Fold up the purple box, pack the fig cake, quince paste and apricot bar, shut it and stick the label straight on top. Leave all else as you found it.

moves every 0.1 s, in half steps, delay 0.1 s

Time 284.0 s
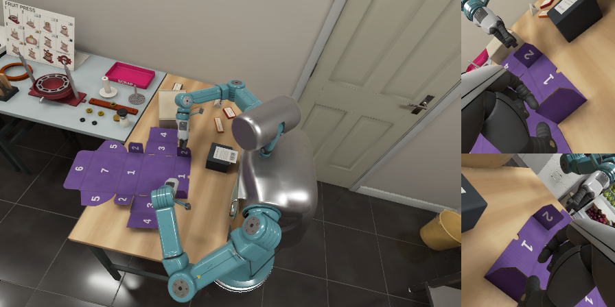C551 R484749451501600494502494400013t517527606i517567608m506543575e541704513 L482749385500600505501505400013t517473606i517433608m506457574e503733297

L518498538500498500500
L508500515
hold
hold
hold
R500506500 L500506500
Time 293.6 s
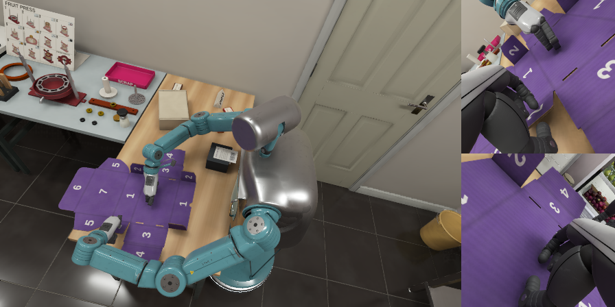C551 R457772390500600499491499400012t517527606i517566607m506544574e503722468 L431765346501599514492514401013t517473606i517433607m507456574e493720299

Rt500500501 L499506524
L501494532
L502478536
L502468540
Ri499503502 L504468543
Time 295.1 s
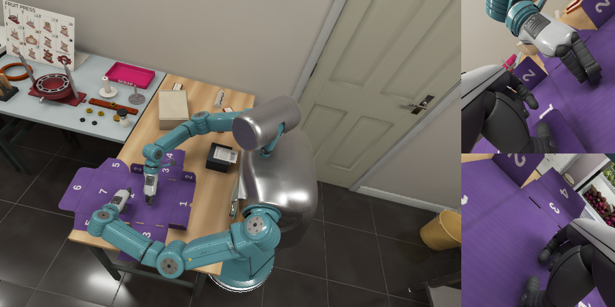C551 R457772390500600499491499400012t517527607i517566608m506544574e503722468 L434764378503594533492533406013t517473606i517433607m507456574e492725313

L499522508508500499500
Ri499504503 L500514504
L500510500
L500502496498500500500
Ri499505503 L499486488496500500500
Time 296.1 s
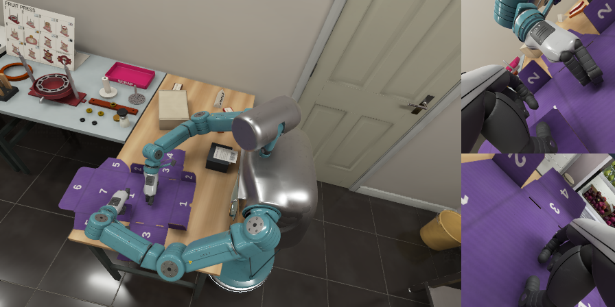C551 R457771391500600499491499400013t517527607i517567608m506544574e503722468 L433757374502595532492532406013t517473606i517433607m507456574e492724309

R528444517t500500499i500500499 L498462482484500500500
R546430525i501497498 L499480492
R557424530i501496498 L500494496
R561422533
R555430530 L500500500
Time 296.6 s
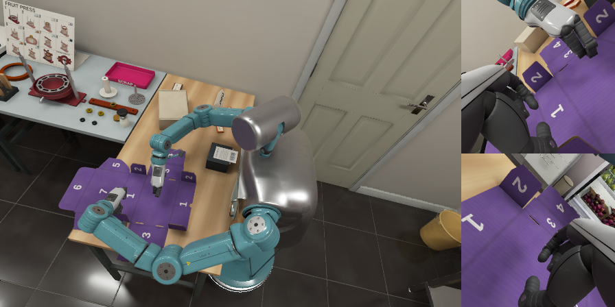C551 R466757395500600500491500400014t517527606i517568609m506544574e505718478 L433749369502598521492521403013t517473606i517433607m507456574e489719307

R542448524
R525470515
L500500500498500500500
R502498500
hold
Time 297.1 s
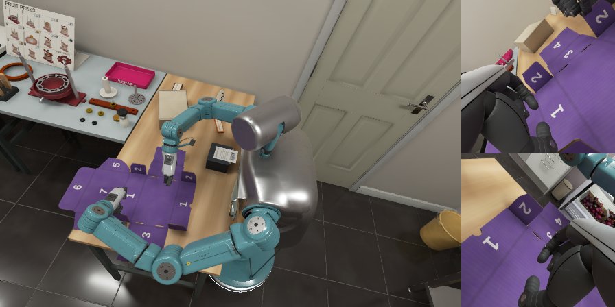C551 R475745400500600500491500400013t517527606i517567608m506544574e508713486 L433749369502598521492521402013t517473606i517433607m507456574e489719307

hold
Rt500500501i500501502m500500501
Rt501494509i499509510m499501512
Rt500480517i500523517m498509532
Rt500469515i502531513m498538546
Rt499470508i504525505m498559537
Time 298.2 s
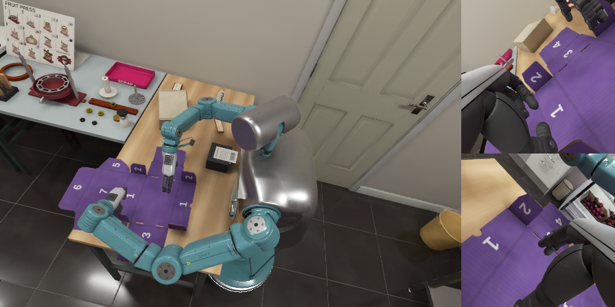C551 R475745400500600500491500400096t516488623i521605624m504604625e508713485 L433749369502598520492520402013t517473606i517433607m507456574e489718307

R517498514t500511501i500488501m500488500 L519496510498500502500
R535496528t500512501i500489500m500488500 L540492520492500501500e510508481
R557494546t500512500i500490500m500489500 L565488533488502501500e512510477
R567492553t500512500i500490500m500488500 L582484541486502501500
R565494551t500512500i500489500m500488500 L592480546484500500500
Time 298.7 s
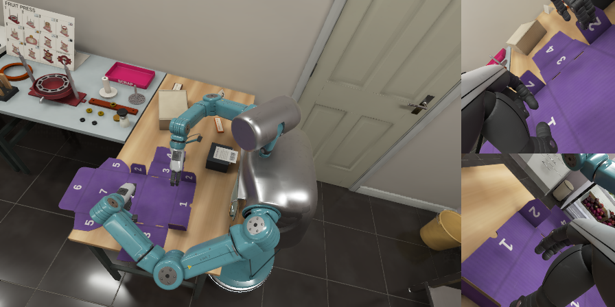C551 R484744408500600500491500400070t515504625i521589626m504589625e513713492 L443747374501599514491514401013t517473606i517433607m507456574e491720303

R550496539t500512500i500490500m500488500 L590484544484500500500
R530498523t500511500i500489500m500488500 L584494541486500501500
R513498509t500510500i500493500m500495500 L567512535488502501500
Rt500502500i500494500m500495500 L544540523492502499500
Rt500503500i500496500 L523556510
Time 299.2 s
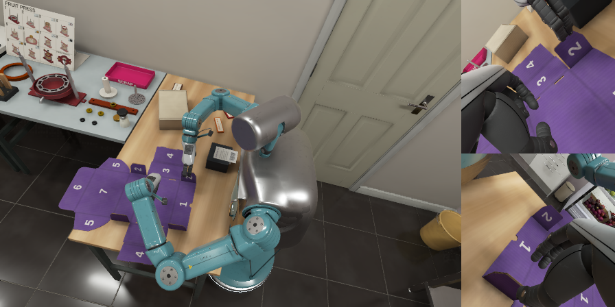C551 R494743415500600500491500400038t515521625i521574626m504573625e523711502 L464746384499600501491501400013t517473606i517433607m507456574e493723303

Ri500497499m500498499 L510552503
Rt501512498i500491498m500496499 L502536500500500500500
Rt500501500i500499500m500499500 L500518500
Rt500499500i501502501
L498500500
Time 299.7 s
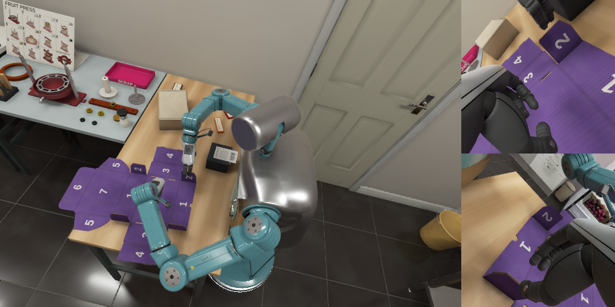C551 R494743415500600500491500400027t516526624i521567625m504569625e523711502 L466756385500600500491500400013t517473606i517433607m507456574e496728303

Ri500502500m500501500
hold
Lt500502503i499497505m500500503
Lt501511513i499486515m499496520
Lt501525518i500471517m498475542
Lt501532513i503468510m497451544
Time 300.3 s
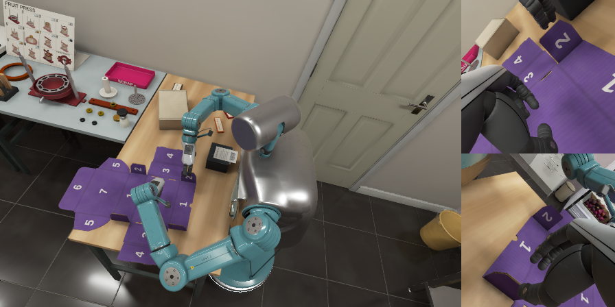C551 R494743415500600500491500400032t515523624i521570625m504570625e523711502 L466756385500600500491500400019t517476611i516428615m506457581e496728303

Lt498528504i505480502m499443528
Lt497516499i504490498m500468509
Li502496499m500481501
Lm500492500
hold
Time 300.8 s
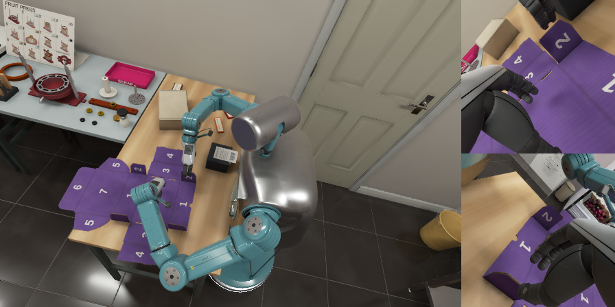C551 R494743415500600500491500400032t515523624i521570625m504570625e523711502 L466756385500600500491500400096t516511623i521395624m504400625e496728303

R500504502 L500506500t500501500
R500510502 L500514500
R500522500 L500528500
R500534500e506506501 L500542500
R498540500 L500546500
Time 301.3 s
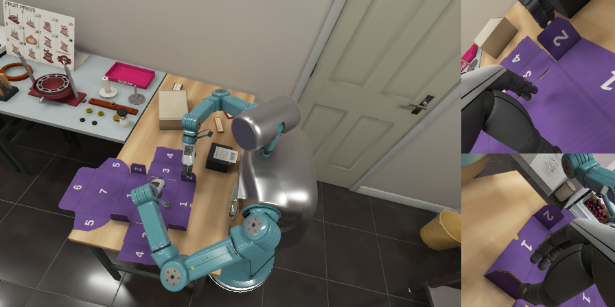C551 R494746415500600500491500400032t515523624i521570625m504570625e523712502 L466759385500600500491500400096t515513623i521394624m504394625e497729303

R498538500 L500542500
R500532500 L500534500
R502520500 L500528500
R500510500 L502530498
L502532498
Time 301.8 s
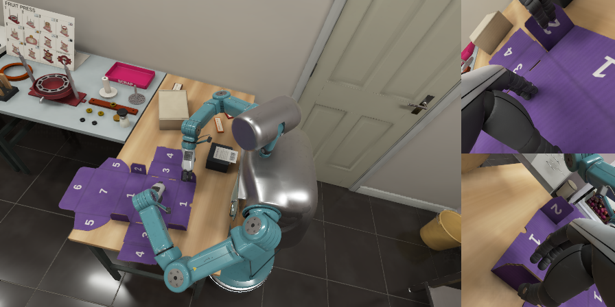C551 R494754415500600500491500400032t515523624i521570625m504570625e525714502 L465767385499600502491502400096t515513623i521394624m504394624e500732303

L502534496
Lt500498501
Lt500497501m500498502
Lt500496501
hold
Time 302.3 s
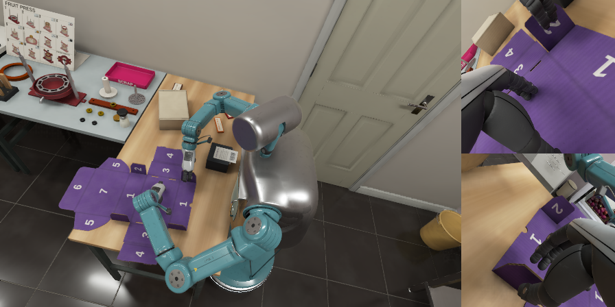C551 R494755415500600500491500400032t515523624i521570625m504570625e525714502 L465767385499600504491503400096t515515622i521394624m505395624e500733303

Lm499498502
Lt500495502
R496502502 Lt500494502m499497502
R496502504
Lt500494502m499497502
R496500502 Lt500494502
Lt500494502m498497502
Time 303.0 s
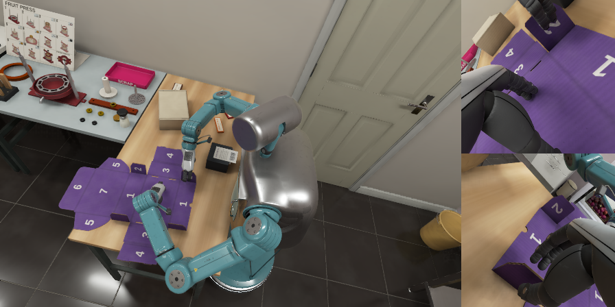C551 R494755415500600500491500400032t515523624i521570625m504570625e525714502 L465767385498600504491504400096t515513623i521394624m505394625e500733302

Lt500494502
Rt500502500i500498500m500498500
Rt500505500i500495500m500496500
Rm500496500
Rt500504500i500495500m500495500
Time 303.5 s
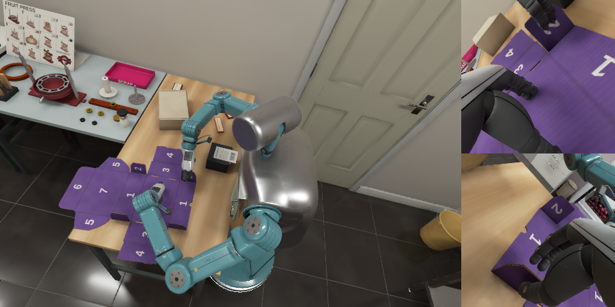C551 R494755415500600500491500400027t515526624i521567625m504568625e525714502 L465767385498600504491504400096t515512623i521394624m504393626e500733302

Rt500504500i500495500m500496500 Lm499499501
Rt500504500i500495500m500495500
Rt500504500i500495500m500495500
Rt500504500i500495500m500495500
Rt499504500i500495500m500495500 Lm499499500
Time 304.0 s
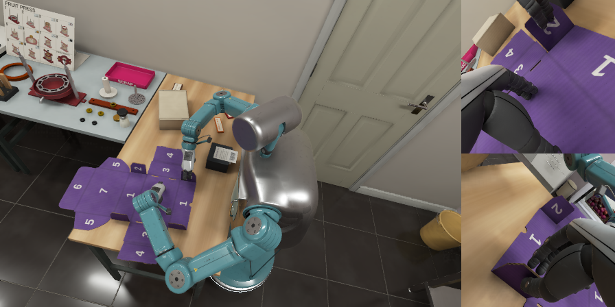C551 R494755415500600500491500400014t516532624i521560625m504561625e525714502 L465767385498600504491504400096t515512623i521394624m504393626e500733302

Rt499504500i500495500m500495500 Lm499500500
Rt500504500i500494500m500495500
Rt500505500i500494500m500495500
Rt500505500m500495500
Rt500501500m499500500
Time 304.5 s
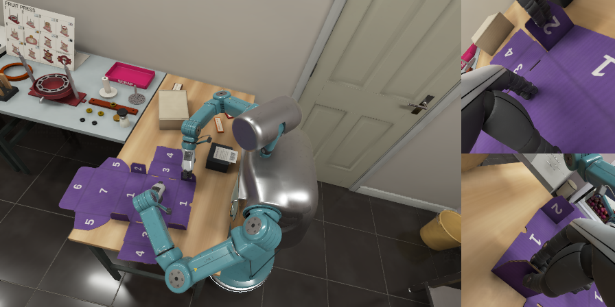C551 R494755415500600500491500400001t515537625i521553626m504553625e525714502 L465767385498600503491503400096t515512623i521394624m504393624e500733303

Rt501505498i500495498m500499499 Lt501496501
Rt501510496i499492497m500498498 Lm500501502
Rt501514495i499491496m501497498
hold
R494500501i499490496m500496498 Lt501495502
R482494502m500496499 Lm499501502
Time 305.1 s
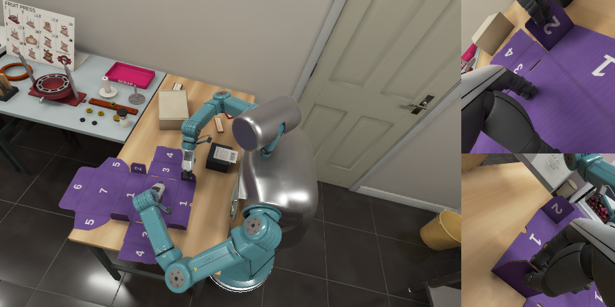C551 R494755415500600500491500400000t515538624i521551626m505552625e525714502 L465767385498600503491503400096t515513623i521394624m504393625e500732303

R468490503
R455490503
R447492504 Lm500502502
R443498506 Lt502495501
R441506506 Lt502496501m503504502
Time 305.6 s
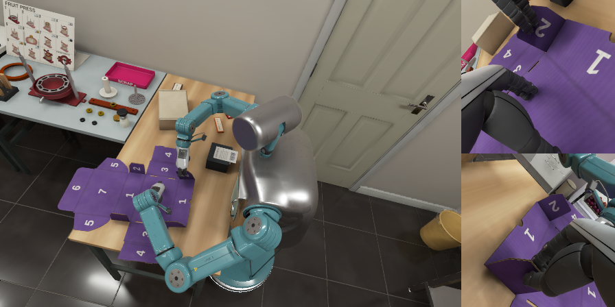C551 R486752416501600500491500400000t516538624i520551626m504552625e522714500 L465767386498600503491503400096t515512623i521394624m501391625e500732303

R441518506
R443526504 Lm504505502
R451534505 Lt503496501
R457540504 Lm504506502
R468538503
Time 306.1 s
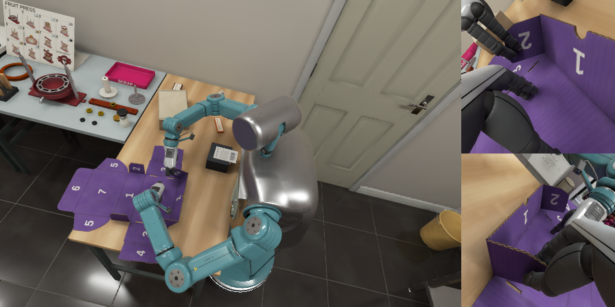C551 R473756417501600500491500400000t516538624i520551625m504552626e517715495 L465767386498600503492503400096t515512623i521394624m502391625e500732303

R480530502 Lm505507502
R490520501t500513496i500492497m500495497 Lm505507503
R494512501 Lm505508503
Lt502494501
hold
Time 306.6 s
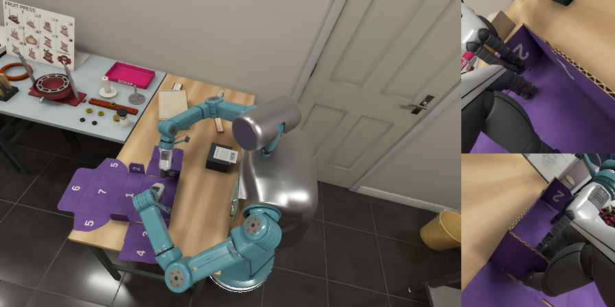C551 R469761417500600500491500400000t515538624i521551626m504552625e516717493 L465767386498600503492503400096t515512623i521394624m503391625e500732303

Lt502493501m504509502
Rt500511496i499493497m500496497 Lt502495501
Rt500505499i500497499m500498499 Lt502496500m504511502
R496506502t500499500i500501500m500501500
R494504503500498500500t500499500i500501500 Lm505512502
R491502505t500498500i500502500m500502500 Lm505513502
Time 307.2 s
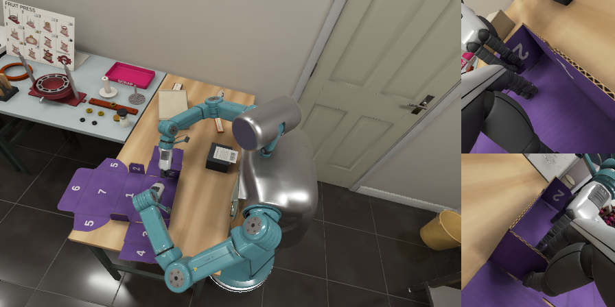C551 R468761417500600500491500400001t515537625i521552626m504553625e516717493 L464767386498600503492503400096t516512622i521394624m504391625e500732303

R491496505500498500500t500498500i500502500m500503500
R489488505500498500500t500493500i500510500m500508500 Lt501495501m503514503
R470482503502498504500t500489500i500515500m500513500
R443480504501498510500t500488500i500515500m500514500 Lt500495501m503515503
R417482505500500516500t500493500i500510500
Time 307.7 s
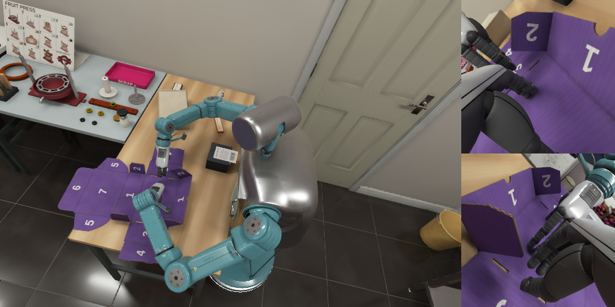C551 R464758419498600500494500400020t515528625i521563626m504564625e514716492 L465767386498600503492503400096t516513622i521394624m505391625e500732303

R399484505500500518500e461482466
R393488505502500518500 Lm502516503
R397492505502500518500
R423498504503500514500 Lt500495501m502517503
R455502503501500510500 Lt499495501
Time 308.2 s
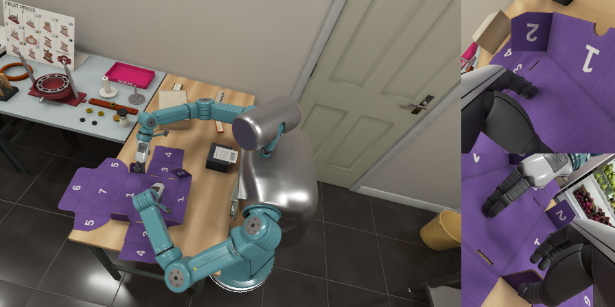C551 R438754420483598501494500400032t515523625i521570626m504571625e505712482 L465767386498600503492503400096t516513622i521394624m505391625e500732303

R480504502
Lm502518503
R496502500 Lt499494501
Lm502518503
Lm502519503
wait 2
R498504500 Lm503520503
hold
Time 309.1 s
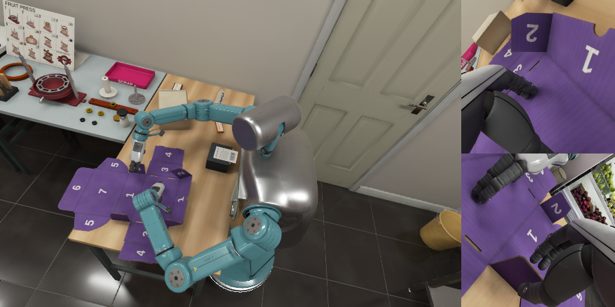C551 R434755421479598501494500400032t515523625i521570626m504571625e503712479 L465767386498600503492503400096t516513622i521394624m504392625e500732303

hold
Lt499494501
Lm502520502
hold
Rt500504500i500498500m500498500 Lm502521502
R498502498t500507500i500494500m500495500 Lt499494501
Rt500507500
R502502500t500506500i500494500m500495500 Lm503519503
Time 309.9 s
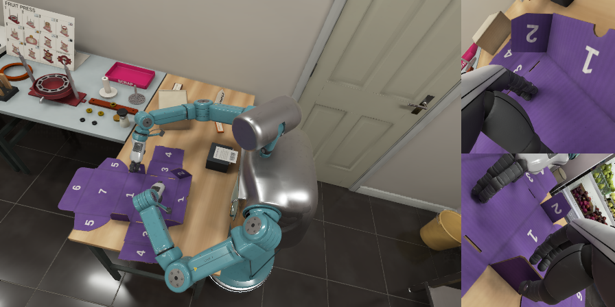C551 R434755420479598501494500400024t515528625i521567626m504568625e503712479 L465767386498600503492503400096t515513622i521394624m504395625e500733303

R506500501500502498500t500505500i500494500m500495500 Lm502517503
R514496499501502494500t500505500i500494500m500495500 Lm502515503
R526492499499500490500t500505500i500494500m500495500 Lm502513503
R538490498497500486500t500505500i500494500m500495500
R544494499498500482500t500506500i500494500m500495500 Lm502511502
